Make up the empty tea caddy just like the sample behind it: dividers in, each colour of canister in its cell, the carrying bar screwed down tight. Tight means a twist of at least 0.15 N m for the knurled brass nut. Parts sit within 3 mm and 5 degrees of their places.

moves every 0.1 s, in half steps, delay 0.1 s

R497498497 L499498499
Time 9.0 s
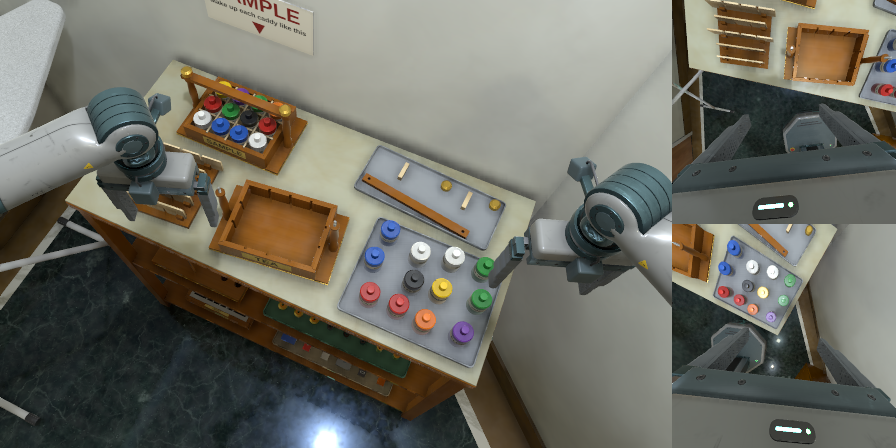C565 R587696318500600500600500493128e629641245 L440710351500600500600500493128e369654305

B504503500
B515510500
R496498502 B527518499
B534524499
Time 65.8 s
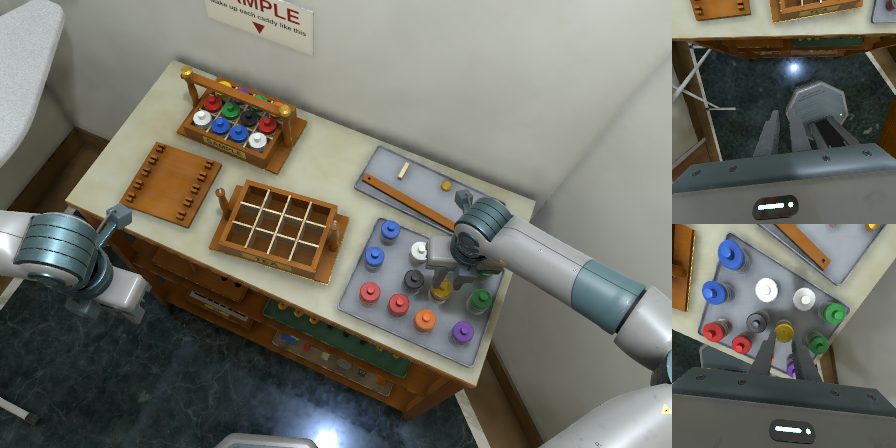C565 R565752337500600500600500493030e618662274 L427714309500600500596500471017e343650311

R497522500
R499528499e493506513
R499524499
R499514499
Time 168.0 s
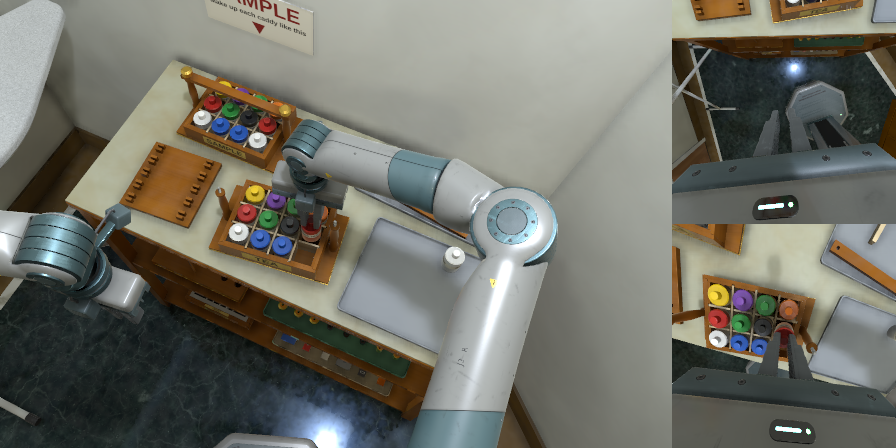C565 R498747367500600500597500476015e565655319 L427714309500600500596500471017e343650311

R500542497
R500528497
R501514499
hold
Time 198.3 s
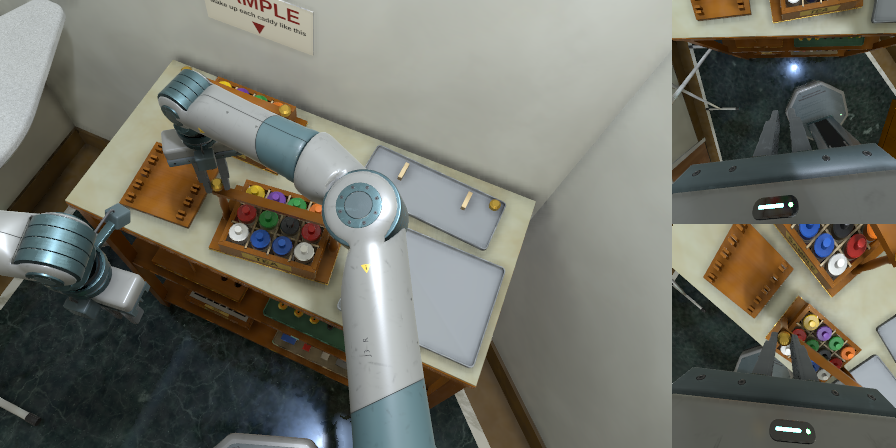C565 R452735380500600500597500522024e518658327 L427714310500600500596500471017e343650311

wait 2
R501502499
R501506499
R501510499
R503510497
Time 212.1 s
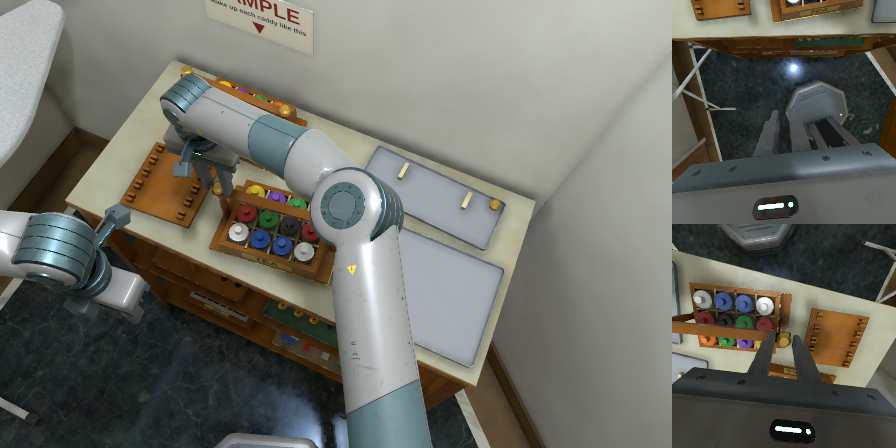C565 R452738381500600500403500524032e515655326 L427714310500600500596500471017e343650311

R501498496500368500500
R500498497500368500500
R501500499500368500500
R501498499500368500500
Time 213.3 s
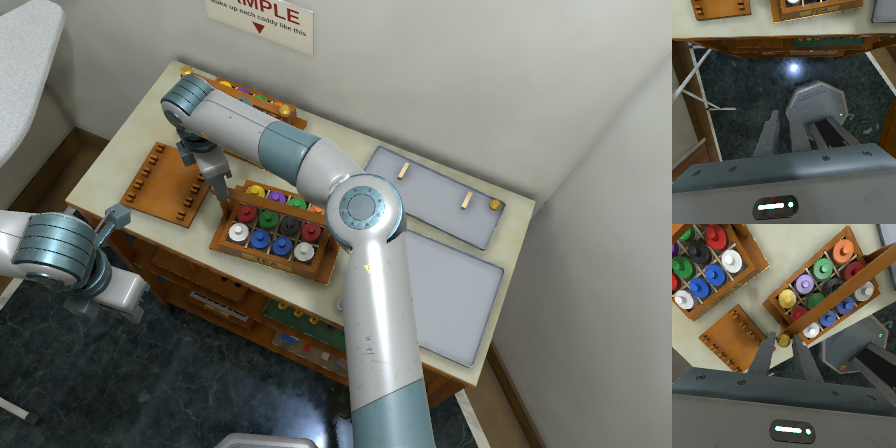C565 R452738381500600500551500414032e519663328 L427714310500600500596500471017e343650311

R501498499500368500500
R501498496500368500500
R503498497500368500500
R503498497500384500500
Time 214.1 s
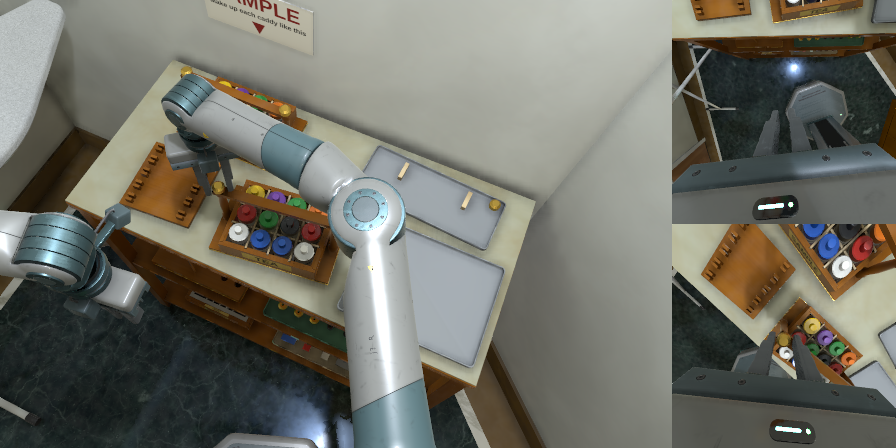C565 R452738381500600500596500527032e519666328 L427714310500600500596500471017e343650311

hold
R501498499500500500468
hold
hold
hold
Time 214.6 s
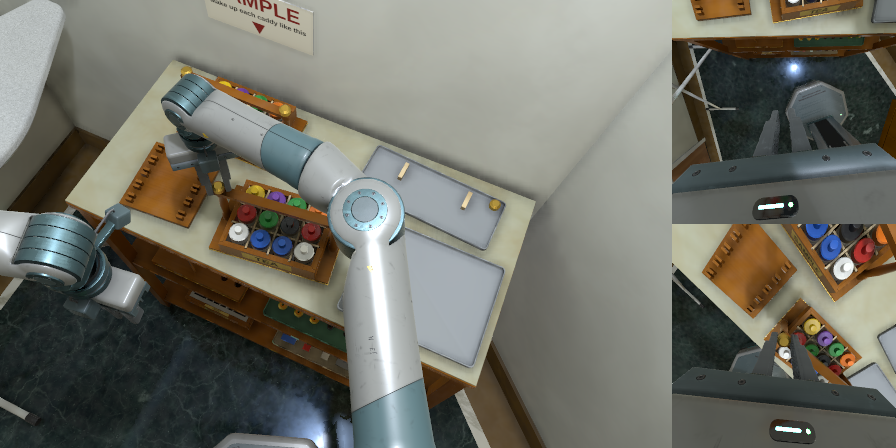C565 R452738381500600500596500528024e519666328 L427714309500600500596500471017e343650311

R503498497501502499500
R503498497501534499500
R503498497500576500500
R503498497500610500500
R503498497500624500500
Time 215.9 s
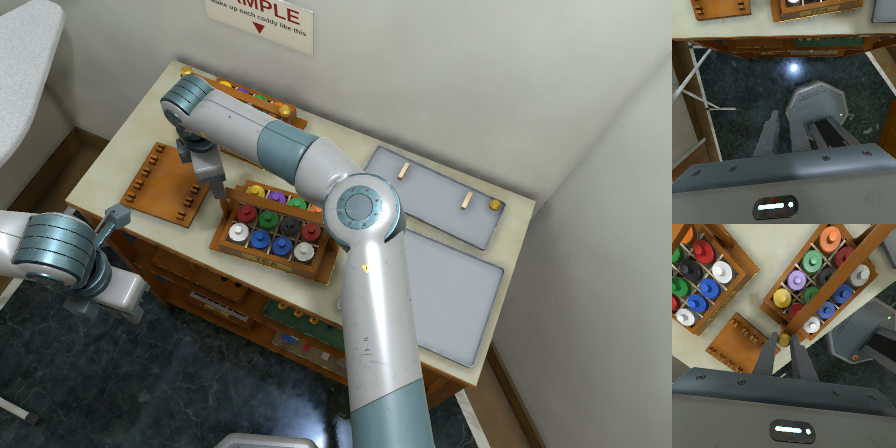C565 R452738381500600500517500401024e518662328 L427714309500600500596500471017e343650311

R503498497500628500500e487486496
R503498497500630500500
R503498497500630500500
R503498497500630500500
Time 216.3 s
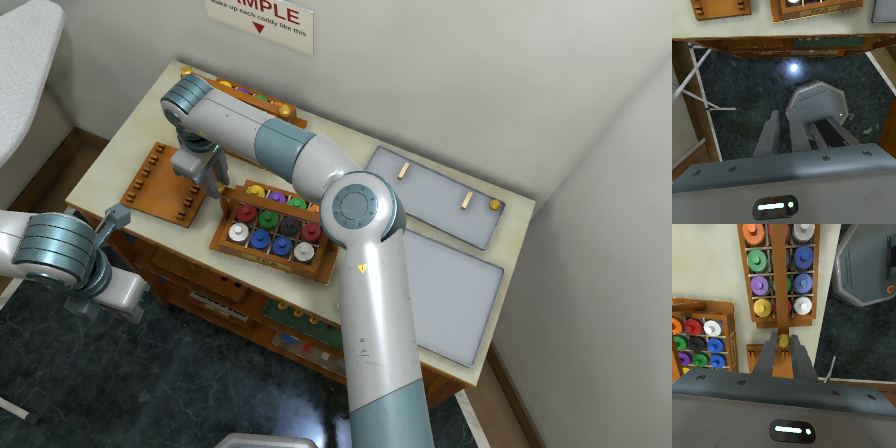C565 R452738381500600500444500417024e517659327 L427714309500600500596500471017e343650311

R503498497500628500500
R503498497500628500500
R503498497500628500500
R503498497500630500500
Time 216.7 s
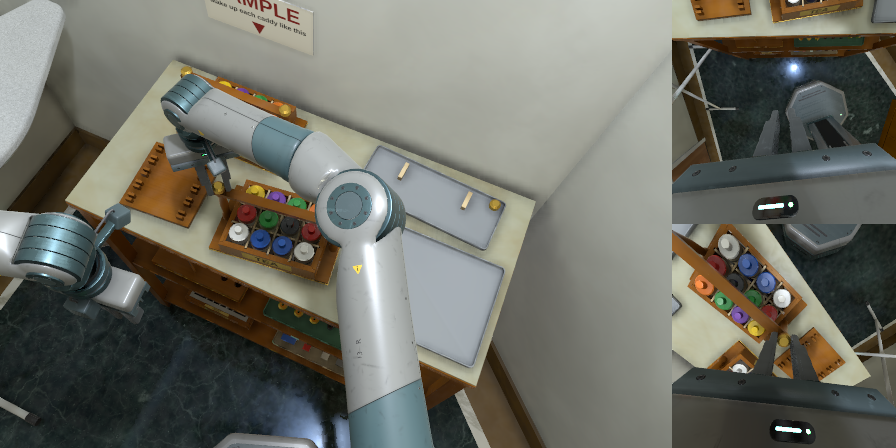C565 R452738381500600500402500479024e516656326 L427714309500600500596500471017e343650311

R503498497500630500500
R503498497500630500500
R503498497500628500500e481482493
R503498497500628500500
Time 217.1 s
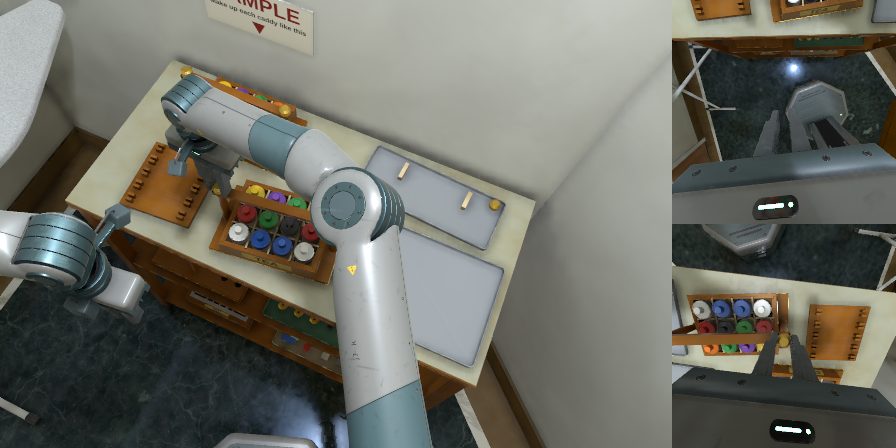C565 R452738381500600500415500553024e515654326 L427714309500600500596500471017e343650311

R503498497500628500500
R503498497500630500500
R503498497500630500500
R503498497500626500500
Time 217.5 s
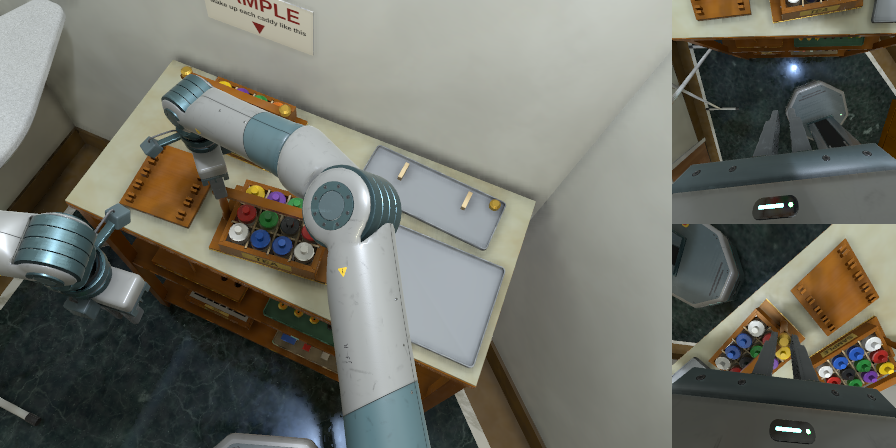C565 R452738381499600500475500597024e513649324 L427714309500600500596500471017e343650311

R503498497500594500500
R503498497499554499500
hold
hold
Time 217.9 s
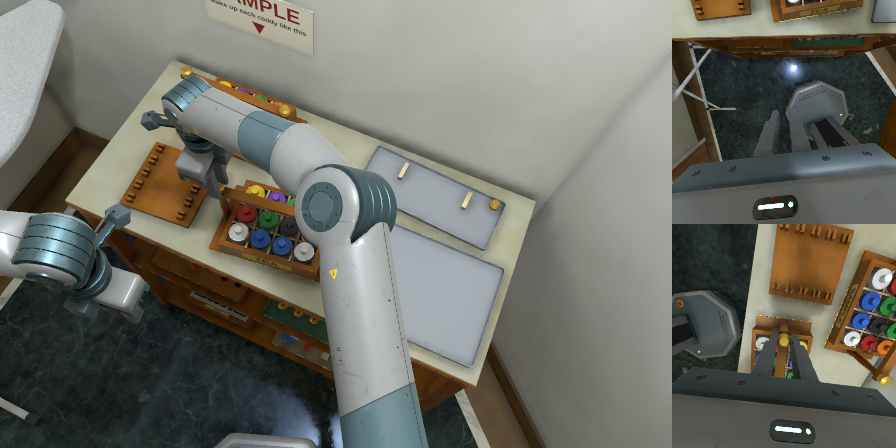C565 R452738381500600500534500594024e511647323 L427714309500600500596500471017e343650311

hold
hold
R503498497500500500510
R503498497500500500508
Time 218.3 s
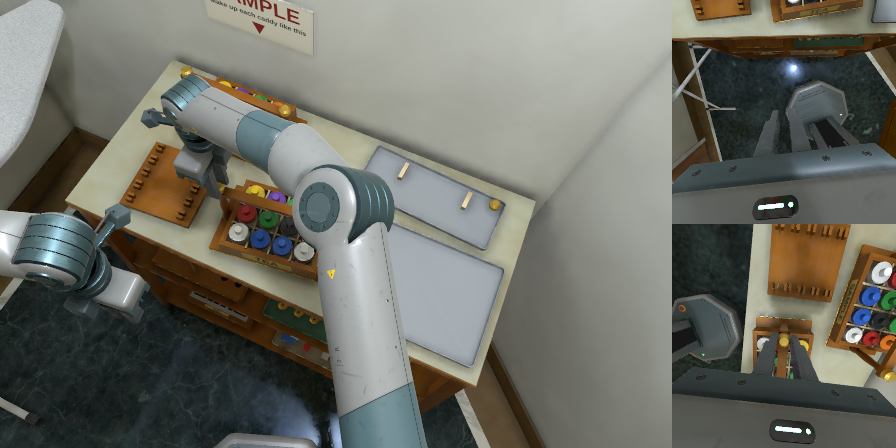C565 R452738381500600500536500593025e510647323 L427714309500600500596500471017e343650311

hold
hold
R501496499501484501500
R501496499501442501500
R503498497500404500500
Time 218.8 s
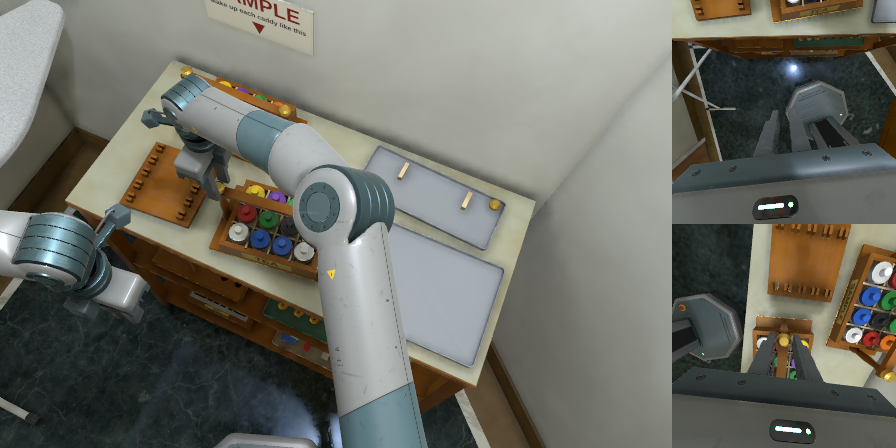C565 R452738381500600500534500594032e510647323 L427714310500600500596500471017e343650311

R503498497500378500500
R503500497500370500500
R501498499500368500500
R501498496500368500500
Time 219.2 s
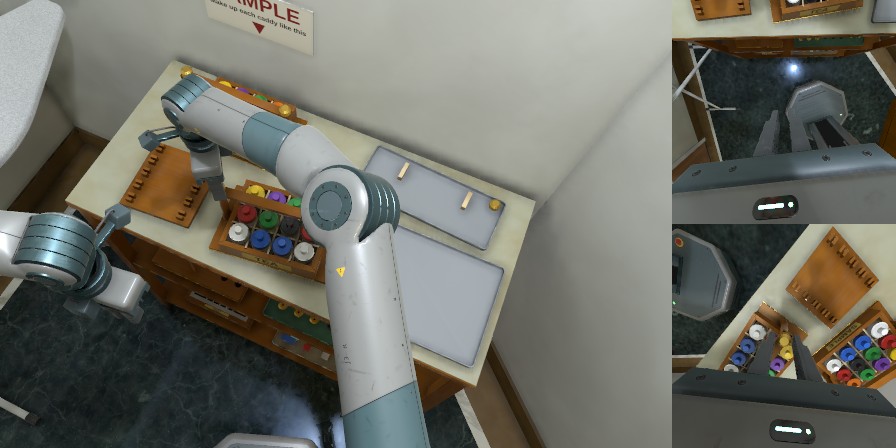C565 R452738381500600500472500596032e513650324 L427714310500600500596500471017e343650311

R501498496500368500500
R503498497501368501500
R503498497501368501500e504520507
R501498499500368500500
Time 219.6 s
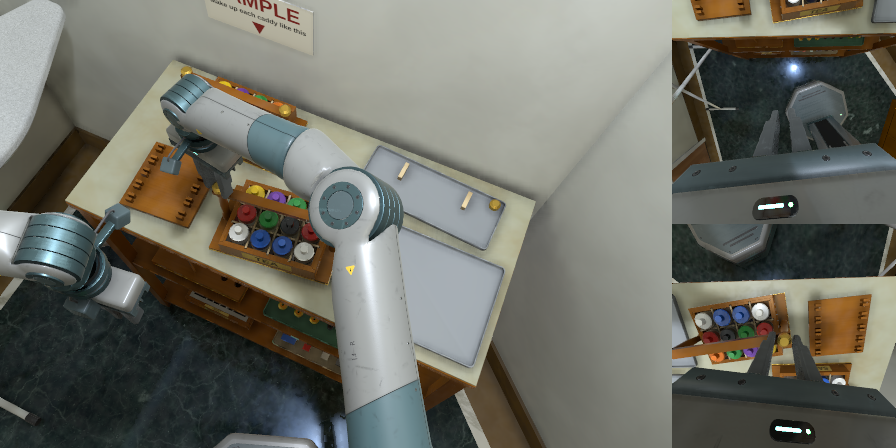C565 R452738381500600500412500548032e515654326 L427714309500600500596500471017e343650311

R500496497500368500500
R500498497500368500500
R503498497500368500500
R503500497500368500500
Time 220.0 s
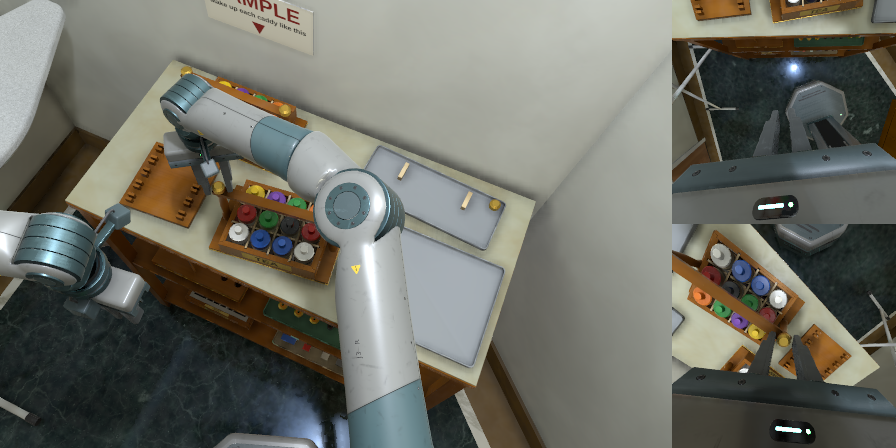C565 R452738381500600500404500472032e516657326 L427714309500600500596500471017e343650311

R504498498500368500500
R503498497500368500500
R503498497500368500500
R501498499500368500500
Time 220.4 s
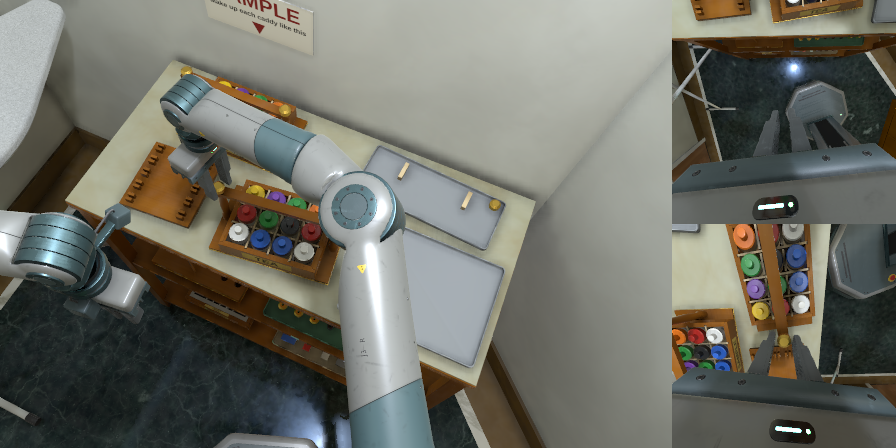C565 R452738381500600500452500412032e517660327 L427714310500600500596500471017e343650311

R500498497500368500500
R503498497500368500500e497514503
R501498496500368500500
R503498497500368500500
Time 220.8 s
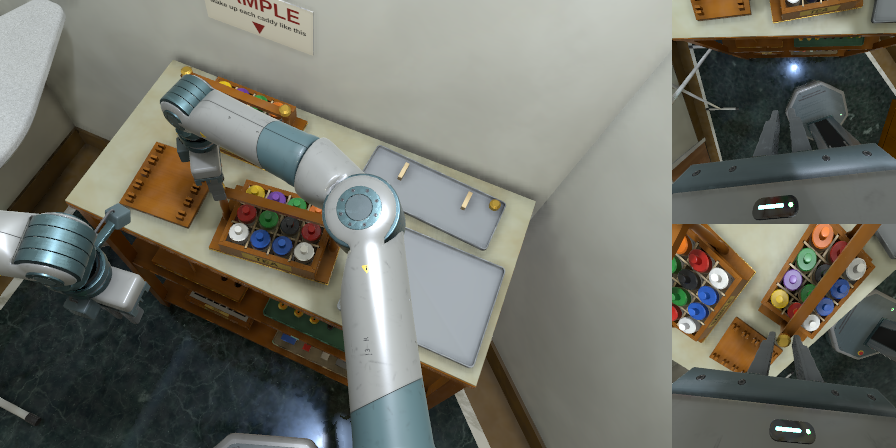C565 R452738381500600500528500404032e518663328 L427714310500600500596500471017e343650311

R503498497500368500500
R501498499500384500500
R503498497500424500500
hold
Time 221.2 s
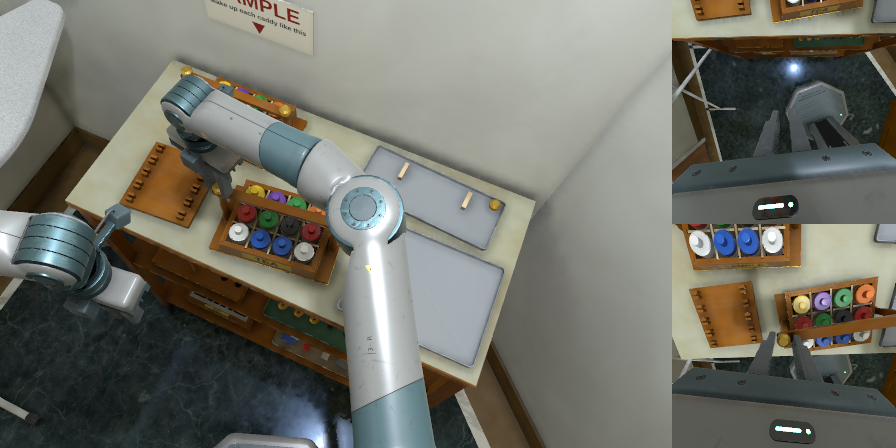C565 R452738381500600500587500450032e519664328 L427714309500600500596500471017e343650311

hold
hold
hold
R501498499500500500468
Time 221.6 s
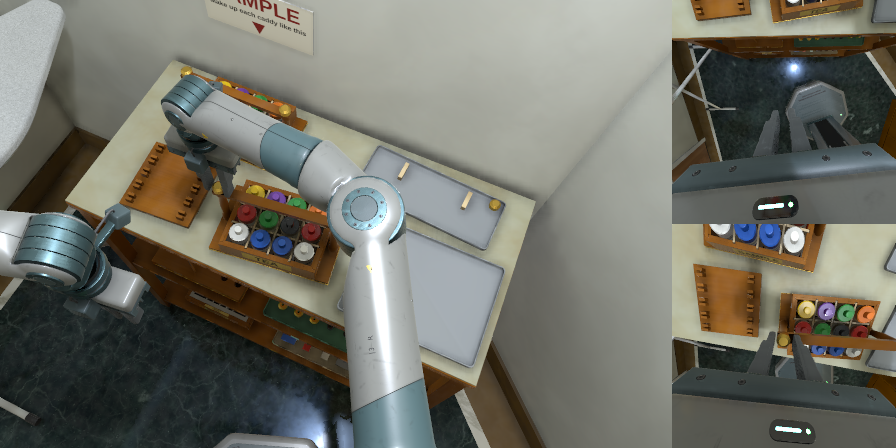C565 R452738381500600500593500464032e519665328 L427714309500600500596500471017e343650311

hold
R503498497
hold
R503498497500504500500
R503498497500534500500
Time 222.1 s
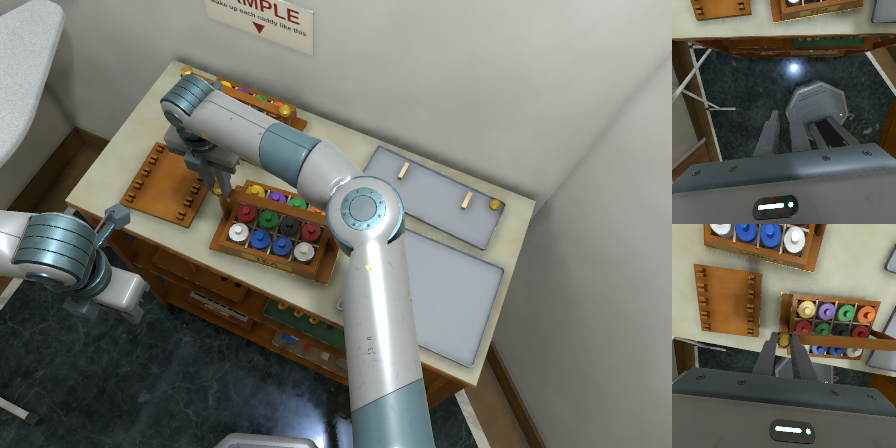C565 R452738381500600500593500464024e519665328 L427714309500600500596500471017e343650311

R503498497500574500500
R503498497500604500500
R503498497500618500500e489488497
R503498497500622500500
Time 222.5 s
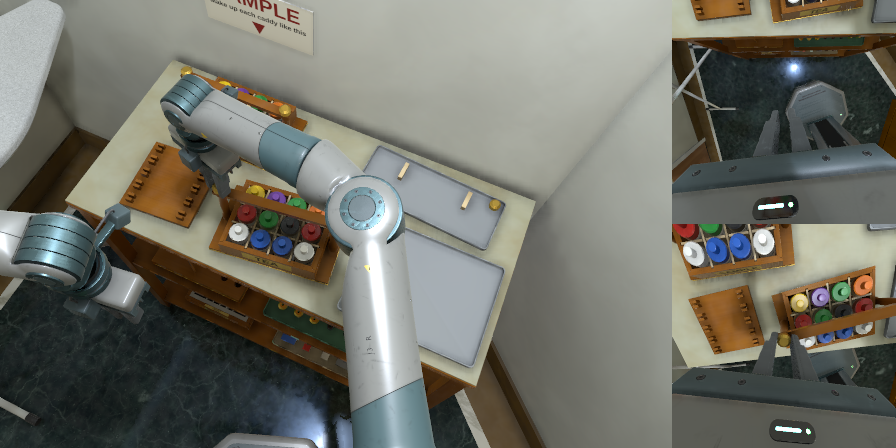C565 R452738381500600500570500429024e519664328 L427714309500600500596500471017e343650311

R503498497500624500500
R503498497500624500500
R503498497500624500500
R503498497500624500500
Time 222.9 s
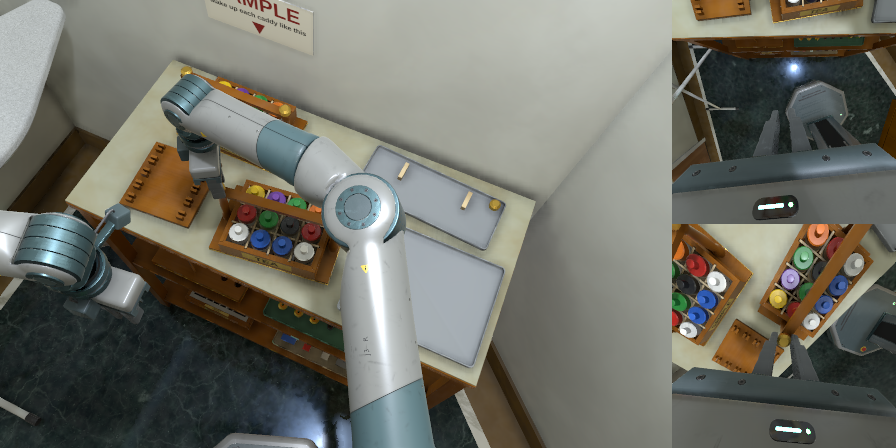C565 R452738381500600500504500400024e518662328 L427714309500600500596500471017e343650311

R503498497500624500500
R503498497500626500500
R503498497500626500500
R503498497500624500500
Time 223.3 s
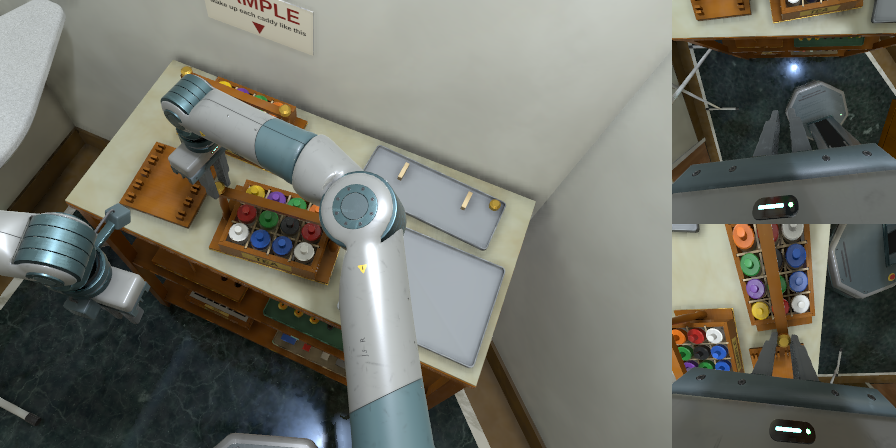C565 R452738381500600500436500423024e517660327 L427714309500600500596500471017e343650311

R503498497500624500500e487486496
R503498497500624500500
R503498497500624500500
R503498497500624500500
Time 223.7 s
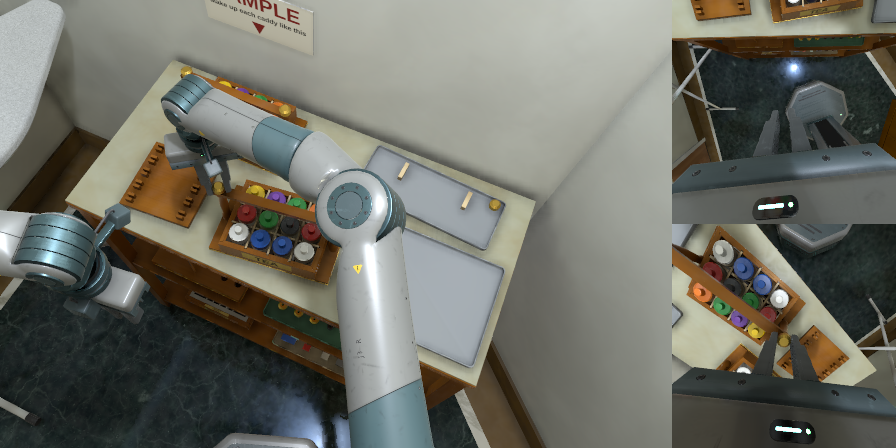C565 R452738381500600500400500496024e516656326 L427714309500600500596500471017e343650311

R503498497500624500500
R503498497500612500500
R503498497501594499500
R503498497501574499500
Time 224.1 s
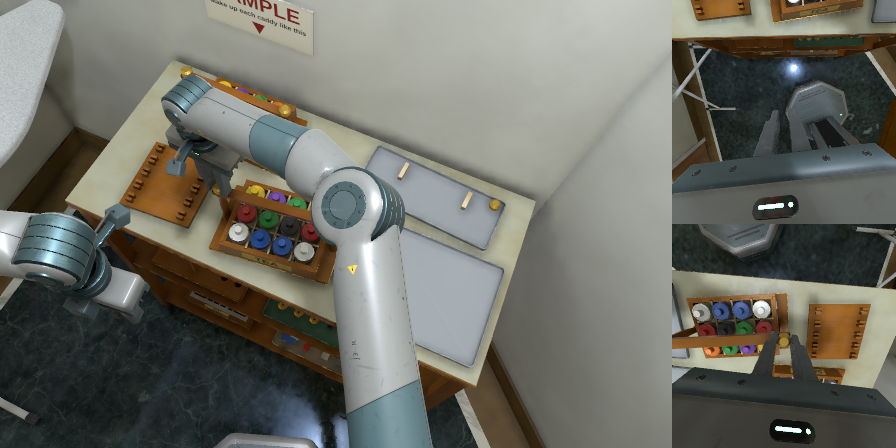C565 R452738381500600500415500553024e515654326 L427714309500600500596500471017e343650311

R503498497500560500500
R503498497500540500500
hold
hold
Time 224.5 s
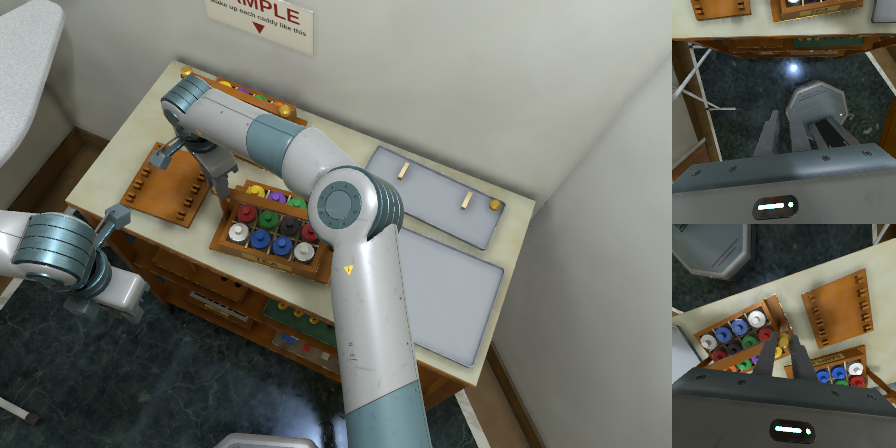C565 R452738381500600500437500578024e514652325 L427714310500600500596500471017e343650311

R503498497500502500500
hold
hold
R503498497500524500500
R503498497500550500500
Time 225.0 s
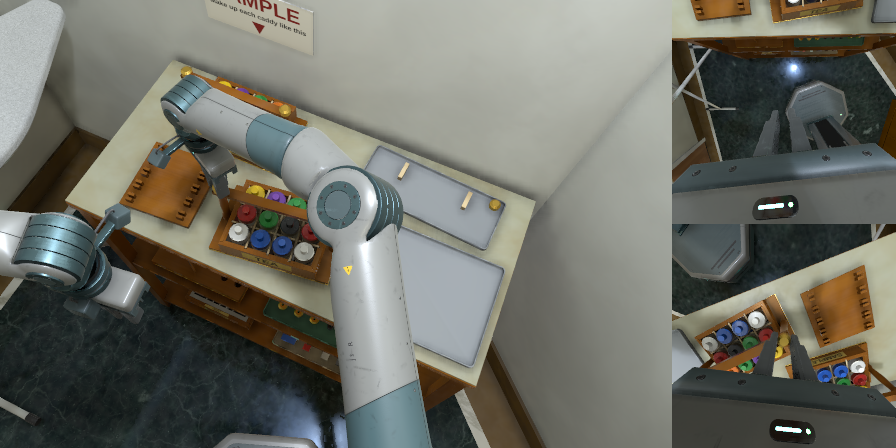C565 R452738381500600500439500579023e514652325 L427714310500600500596500471017e343650311

R503498497500568500500
R503496497500570500500e483490495
R503496497500550500500
R503496497500528500500
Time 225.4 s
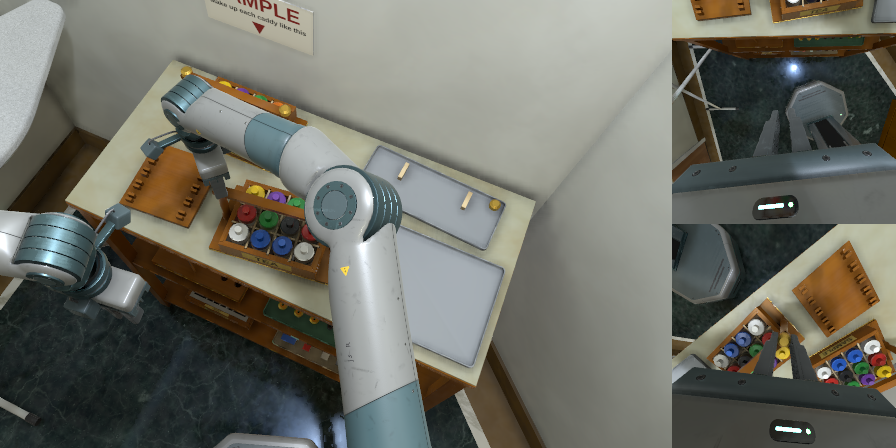C565 R452738381500600500467500595023e513651325 L427714309500600500596500471017e343650311

hold
hold
hold
hold
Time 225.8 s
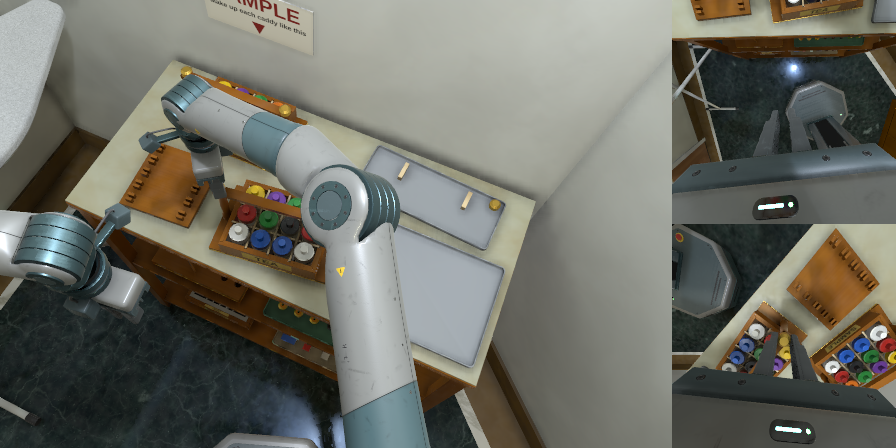C565 R452738381500600500478500598023e512649324 L427714310500600500596500471017e343650311

hold
R500496497
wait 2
R501496496500500500510
R503492497500500500511
R513474498500496500500
R525456499500492500500
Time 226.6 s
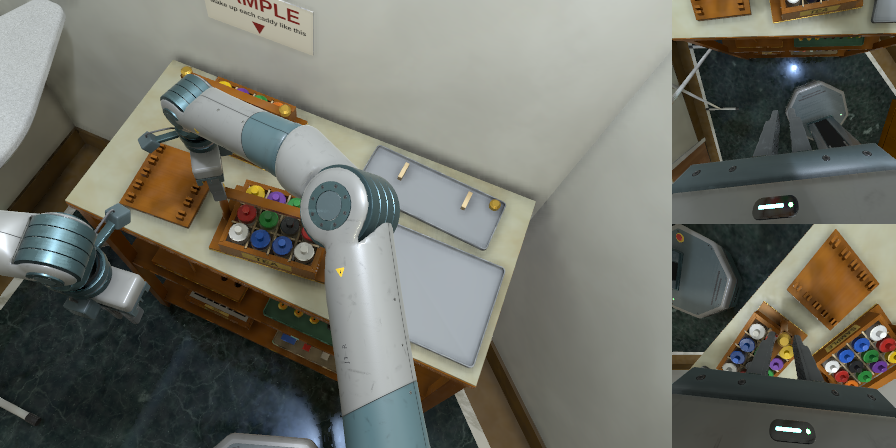C565 R452738381500600500478500598034e512649324 L427714309500600500596500471017e343650311

R547456500500478500500
R564470500500466500500
R571488501500458500500
R568498501500454500500
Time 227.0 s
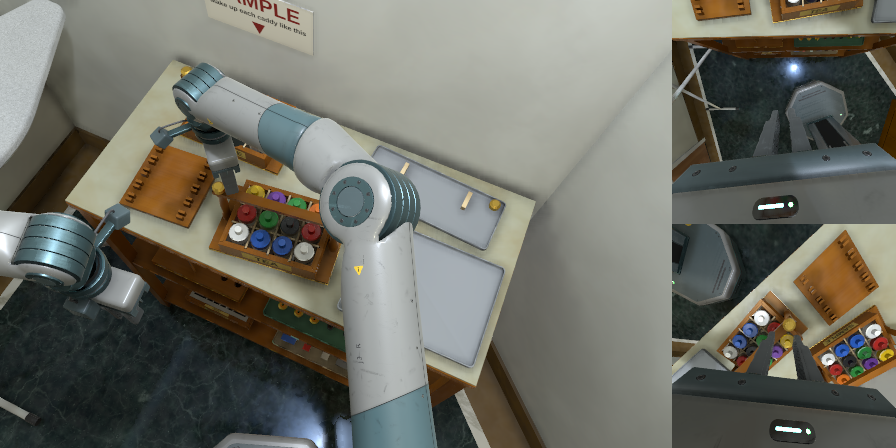C565 R460732381500600500465500594034e518645323 L427714309500600500596500471017e343650311

R565504501500454500500
R562506501500454500500
R561508500500454500500
R562508501500454500500
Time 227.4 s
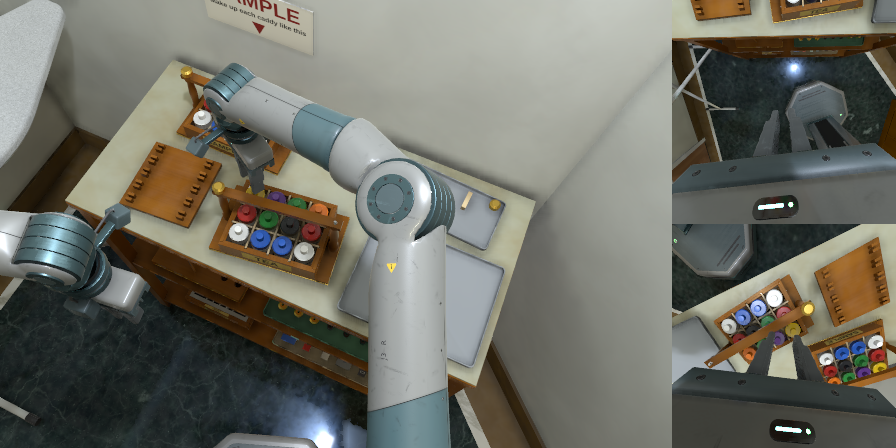C565 R470732382500600500441500581034e529645324 L427714310500600500596500471017e343650311

R561510500500454500500
R561510500500454500500
R561510500500454500500
R562510501500454500500
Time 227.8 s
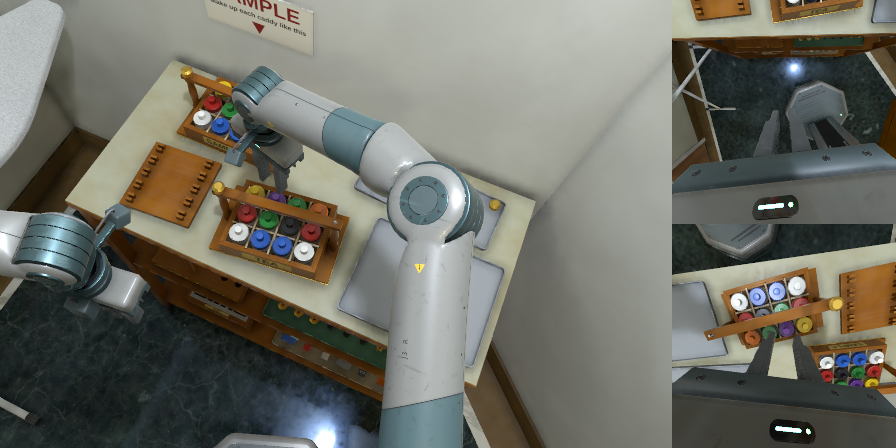C565 R480734383500600500421500561034e538647324 L427714310500600500596500471017e343650311

R562510501500454500500
R561508503500454500500
R559508502500454500500
R559510502500454500500
